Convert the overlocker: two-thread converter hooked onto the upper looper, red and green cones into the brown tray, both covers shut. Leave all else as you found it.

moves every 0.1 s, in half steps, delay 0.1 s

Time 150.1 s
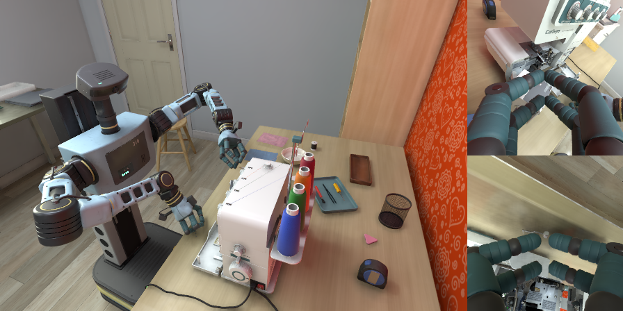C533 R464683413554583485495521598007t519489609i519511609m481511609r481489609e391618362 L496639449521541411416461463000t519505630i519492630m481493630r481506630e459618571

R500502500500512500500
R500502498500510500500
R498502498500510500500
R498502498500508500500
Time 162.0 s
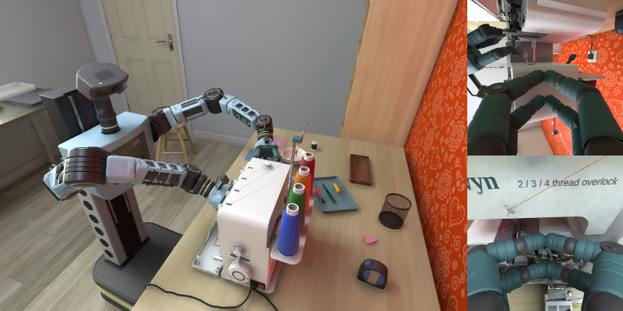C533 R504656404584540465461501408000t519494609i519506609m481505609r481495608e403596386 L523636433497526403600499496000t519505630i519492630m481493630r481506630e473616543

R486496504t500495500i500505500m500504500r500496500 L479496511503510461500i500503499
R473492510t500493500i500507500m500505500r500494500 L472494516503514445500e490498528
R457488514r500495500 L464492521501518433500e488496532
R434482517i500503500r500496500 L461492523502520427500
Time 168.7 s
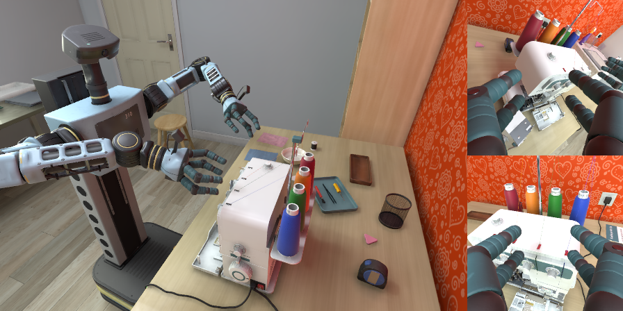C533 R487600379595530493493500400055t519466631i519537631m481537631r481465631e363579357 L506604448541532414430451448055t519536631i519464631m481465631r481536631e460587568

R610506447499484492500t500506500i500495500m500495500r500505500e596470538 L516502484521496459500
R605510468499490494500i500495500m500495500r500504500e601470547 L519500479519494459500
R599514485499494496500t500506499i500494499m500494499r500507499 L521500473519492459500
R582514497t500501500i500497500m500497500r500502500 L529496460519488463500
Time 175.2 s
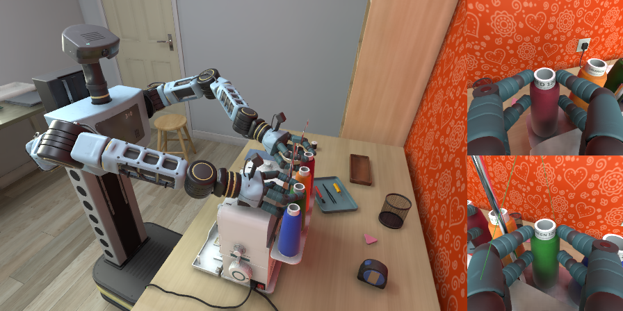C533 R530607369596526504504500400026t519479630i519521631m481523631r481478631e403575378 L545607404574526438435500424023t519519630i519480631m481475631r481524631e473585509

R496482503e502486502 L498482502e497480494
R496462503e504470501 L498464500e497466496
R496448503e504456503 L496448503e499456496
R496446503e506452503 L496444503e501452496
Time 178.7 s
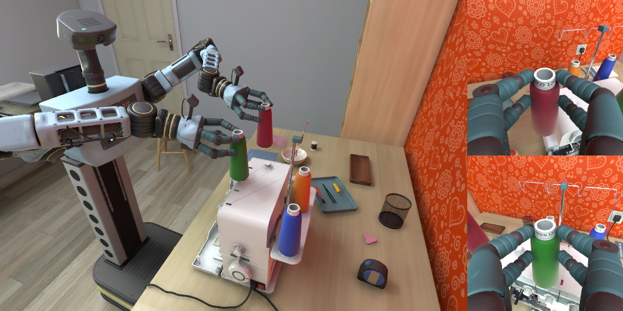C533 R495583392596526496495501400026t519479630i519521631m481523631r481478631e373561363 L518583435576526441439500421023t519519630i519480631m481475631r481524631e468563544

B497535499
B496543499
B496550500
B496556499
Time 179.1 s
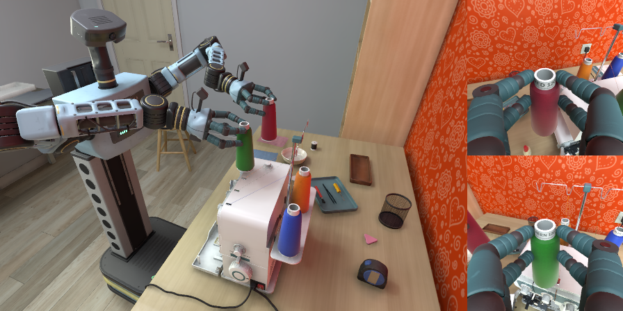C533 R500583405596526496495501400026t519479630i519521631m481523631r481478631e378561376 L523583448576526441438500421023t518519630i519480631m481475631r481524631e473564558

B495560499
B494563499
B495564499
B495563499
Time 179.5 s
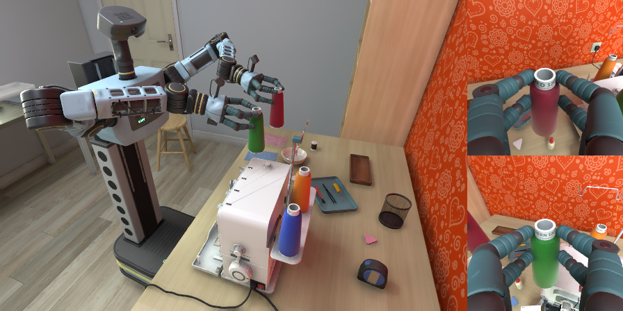C533 R509583426596526495495501400026t519479630i519521631m481523631r481478631e388561400 L531583469576526440438500421023t518519630i519480631m481475631r481524631e483563581

B495561499
B495557499
B496552499
B496545499
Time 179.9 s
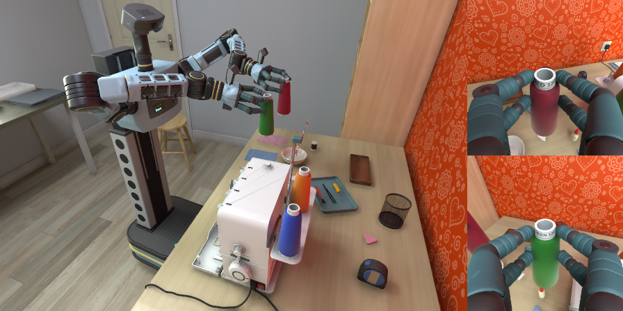C533 R520583455596526495494500400026t519479630i519521631m481523631r481478631e397561426 L543583497576526440438500422023t518519630i519480631m481475631r481524631e494563606

B497537499
B498528499
B499518500
B499508500
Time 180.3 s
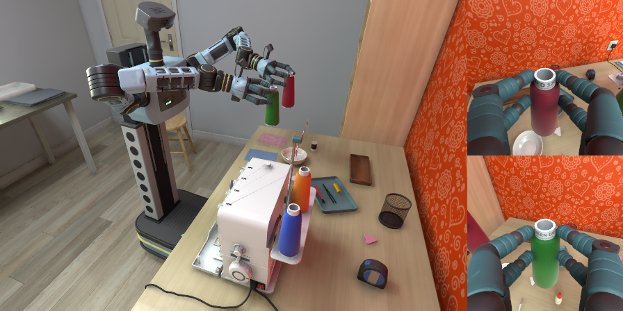C533 R527583471596526494494500400026t519479630i519521631m481523631r481478631e404561441 L549583513576526440438500422023t518519630i519480631m481475631r481524631e501563621

B504504500
B512505500
B522510500
B531516500
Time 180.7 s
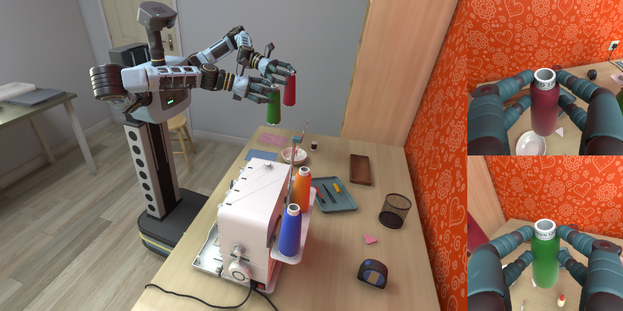C533 R528582471596526495494501400026t519479630i519521631m481523631r481478631e407561443 L551582514576525440438500422023t518519630i519480631m481475631r481524631e504563623

B540520500
B546522500
B549524500
B551525500
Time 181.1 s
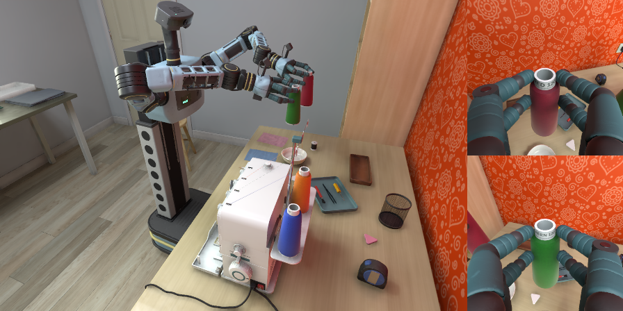C533 R548583471596526495494500400026t519479630i519521631m481523631r481478631e426561443 L571583514576526440438500422023t518519630i519480631m481475631r481524631e522564623

Rt500514496m501475490r501525490 B551525500
B549524500
B544522500
B538519500
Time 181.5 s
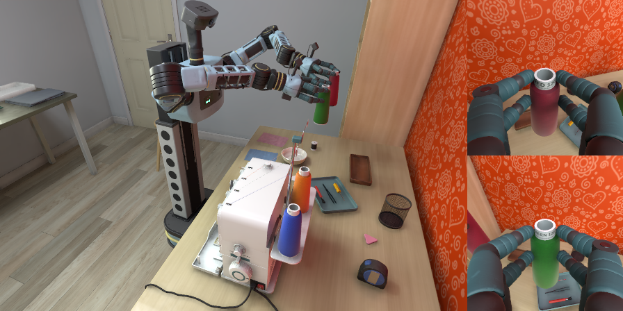C533 R573583471596527495494501400026t519479631i519521631m481522631r481478631e450561442 L596583513576526440438500422023t518519630i519480631m481475631r481524631e547563623

B531515500
B522511500
B512506500
hold
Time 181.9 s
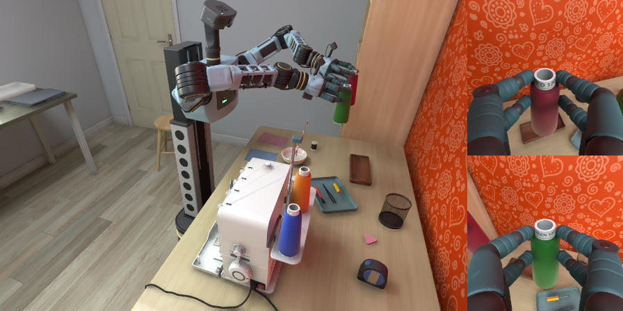C533 R589583471596527495494500400026t519479631i519521631m481522631r481478631e466561442 L612583513575526440438500422023t518519630i519480631m481475631r481524631e563563623

hold
hold
hold
hold
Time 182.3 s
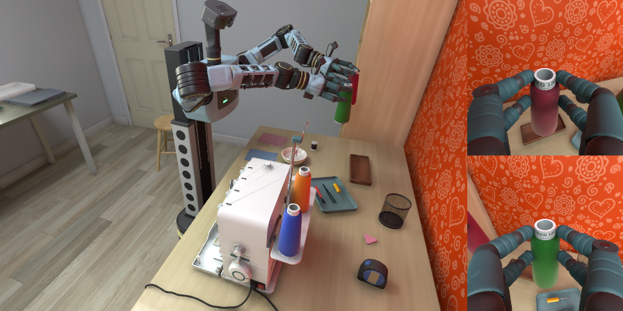C533 R589582471596526495494500400026t519479631i519521631m481522631r481478631e467561442 L612582513576525440438500422023t518519630i519480631m481475631r481524631e564563623

hold
hold
hold
hold
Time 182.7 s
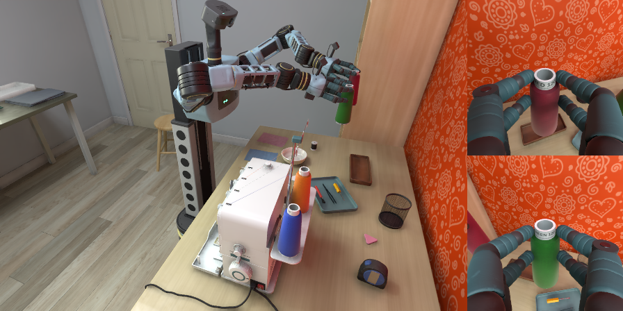C533 R590583471596526495494501400026t519479631i519521631m481522631r481478631e467561442 L613583513576526440438500422023t518519630i519480631m481475631r481524631e564563622

hold
hold
R507508505500498500500 L504508501500502500500
R519518510500496500500 L512518502500506500500
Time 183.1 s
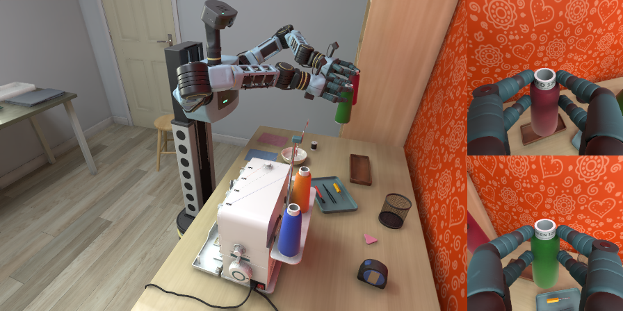C533 R590583470596526495494501400026t519479631i519521631m481522631r481478631e467561442 L613583513576526440438500422023t518519630i519480631m481475631r481524631e564563622

R540538515500492500500 L531540502500512500500
R561558522500490500500 L549560502500516500500
R580576528500486500500 L565580502500522500500
R591586532500486498500 L571594501500524500500
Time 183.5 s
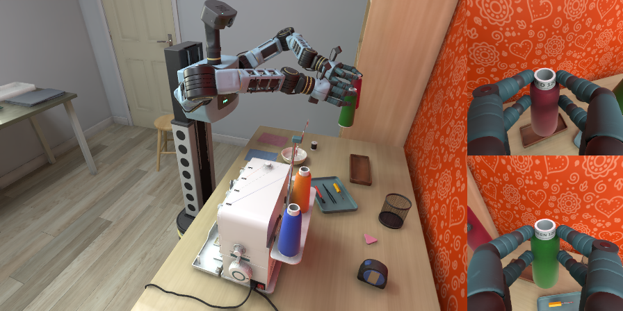C533 R596588472596527498498501400026t519479631i519521631m481522631r481478631e473564443 L617588513572526436434500425023t518519630i519480631m481475631r481524631e566568624

R593594534500484498500 L571602503500524500500
R589598533500484498500e590592522 L565606502500524498500e524584499
R581602530500484500500e580610522 L557608503500522498500e522600497
R572606527500486500500e570624525 L551610501500520500500e517606494
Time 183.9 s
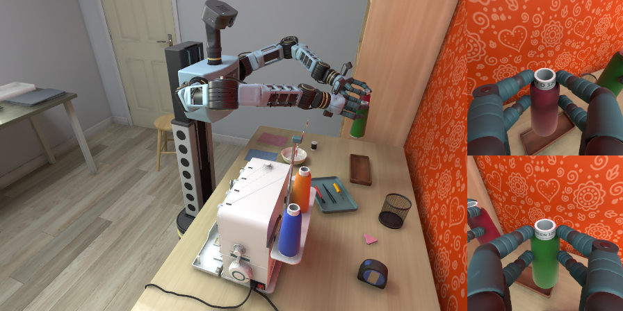C533 R612604478596527507507500400026t519479631i519521631m481522631r481478631e489575446 L629605512562526426424500435023t518519630i519480631m481475631r481524631e569579624

R561610522500490498500e558628529 L543610502500516500500e515604488
R549614518500492498500e545630534 L534610502498512500500e508602481
R536618511500494498500e531628538 L525610503498508498500e502600484
R525618509e522622542 L518608502500506498500e495598480
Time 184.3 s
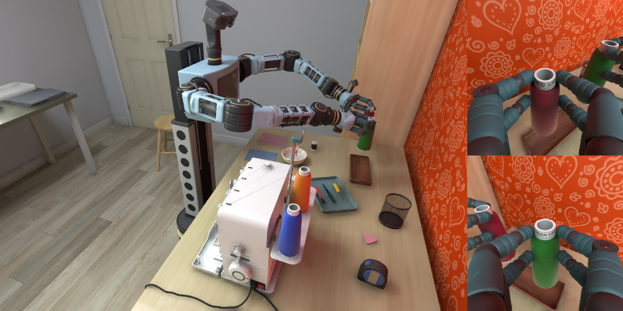C533 R624622482595527513514500401026t519479631i519521631m481522631r481478631e499595450 L637624512554526420417500444023t518519630i519480631m481475631r481524631e572596623

R515618504502496498500e512614545 L510604503500504498500e491594481
R508610503e506602546 L506596501e487584479
R502588500e501578538 L500576502e487566481
R498562500e500556530 L498552502500500500500e490546485
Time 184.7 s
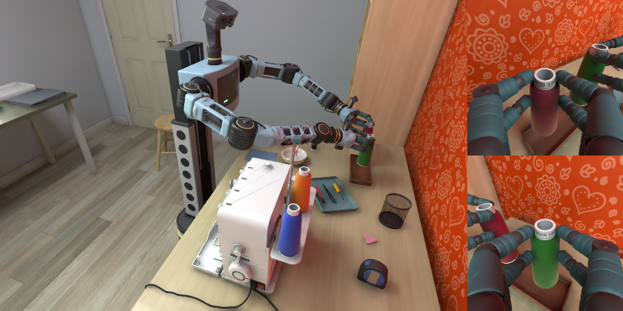C533 R628639483595526516516501401026t519479631i519521631m481522631r481478631e502614457 L640640512552526418416500446023t518519630i519480631m481475631r481524631e571611620

R496534501 L496528501
hold
hold
L498498500
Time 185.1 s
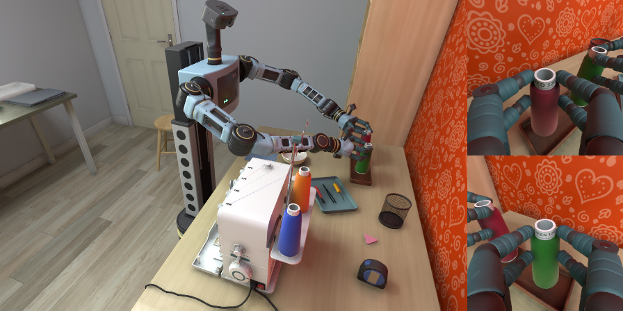C533 R628650484595526516517501401026t519479631i519521631m481522631r481478631e501622460 L640649512552526418416500446023t518519630i519480631m481475631r481524631e569618619

hold
Ri501476490m501475490r501525489
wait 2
R496496499 L496496497
hold
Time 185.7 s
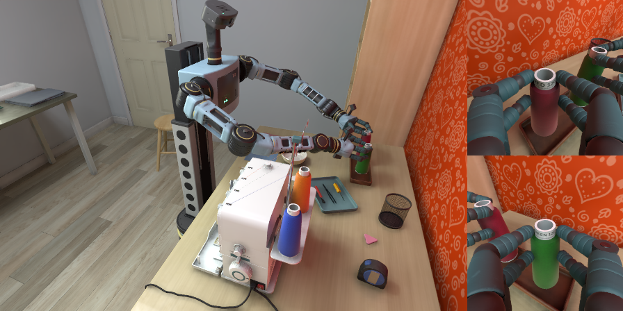C533 R628650483595526516517501401026t519479631i519521631m481522631r481478631e501622460 L640649512552526418416500446023t518519630i519480631m481475631r481524631e569618619

hold
L496496501
hold
hold
hold
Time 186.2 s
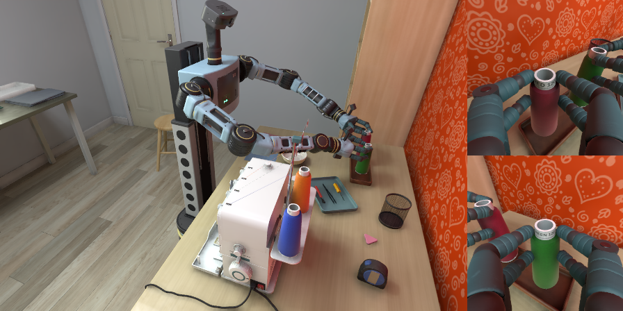C533 R628650483595526516517501401026t519479631i519521631m481522631r481478631e501622460 L640649512552526418416500446023t518519630i519480631m481475631r481524631e569618619

R498500500498500502500 L496500499
R498504500 L496504499500500502500
R500506500498500502500 L496508499502500502500
R498508502498500502500 L498508498502500502500
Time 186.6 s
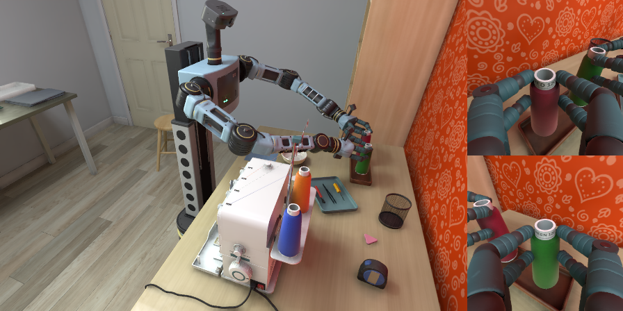C533 R628650483595527516517500401026t519479631i519521631m481522631r481478631e502621460 L640649512552526418416500446023t518519630i519480631m481475631r481524631e569618619

R498510502e506506511 L498510498
R496510503t499514495i501476489m501475489r501525489e504512512 L498510498
R496512501i501476489m501475489r501525489e502514512 L496512501
R496512499i501476490m501475489r501525489 L496512501
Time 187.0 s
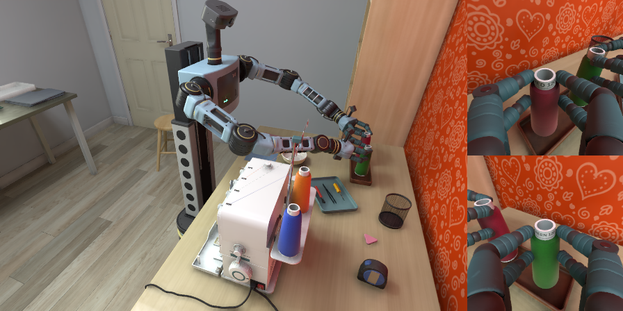C533 R629652483595528516517500401026t518479631i519521631m481522631r481478631e502622461 L640651511552527419416500446023t518519630i519480631m481475631r481524631e569618618

R496514501i501476490m501475489r501525489 L496512501
R496512501i501476490m501475489r501525489 L496512499
R496510501i501476490m501475489r501525489 L496512499
R496510501i501476490m501475489r501525489 L496510499e497512492
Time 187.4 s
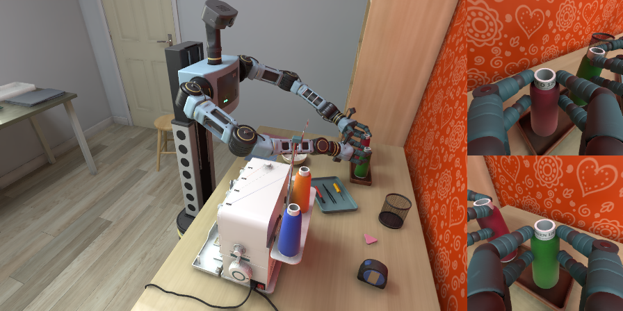C533 R629655483595528516517500401026t518479631i519521631m481522631r481478631e502624462 L640654511551527419416500446023t518519630i519480631m481475631r481524631e569619617

R496508501i501476490m501475489r501525489 L498508500e497512492
R496508503i501476490m501475489r501525489e501510510 L498508500t500487496m500527490e497510492
R496506503i501476490m501475489r501525489e502510512 L496506501e499508494
R496508501i501476490m501475489r501525489 L496506501e499506494
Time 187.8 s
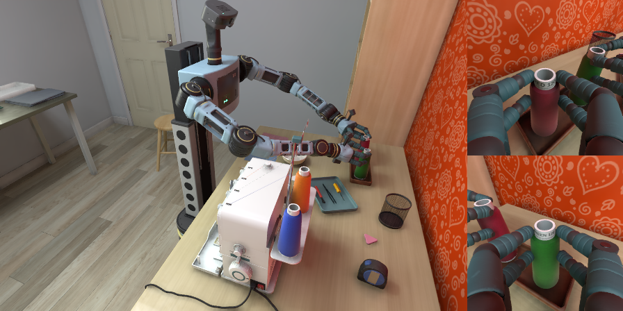C533 R629657483595528516517500401026t518479631i519521631m481522631r481478631e502625463 L640656511551527419416499446023t518519631i519480631m481475631r481524631e568621617

R496506499i501476490m501475489r501525489 L496506501e499504494
R496498501i501476490m501475489r501525489 L496498501
Ri501476490m501475490r501525489 L498496500
hold
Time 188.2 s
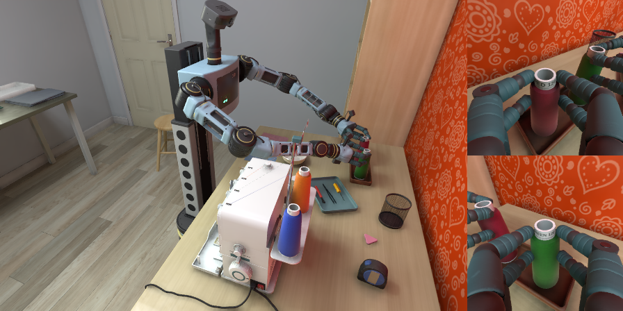C533 R629657483595528516517500401026t518479631i519521631m481522631r481478631e502626464 L640656511551527419416500446023t518519631i519480631m481476631r481524631e568622617

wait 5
L496500501
L496502501
L496504501
L498504498
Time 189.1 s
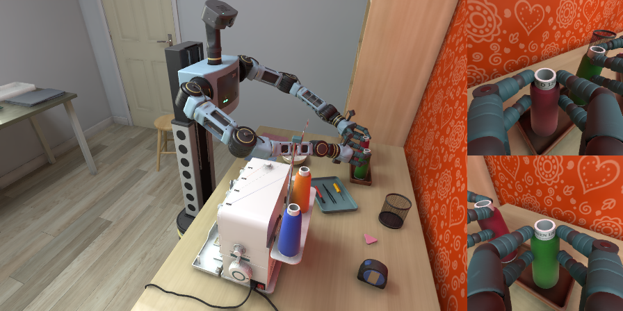C533 R629657483595528516517500401026t518479631i519521631m481522631r481478631e502626464 L640656512552527419416500446023t518519631i519480631m481476631r481524631e568622617

L498504498
L496498501
L496498501
hold
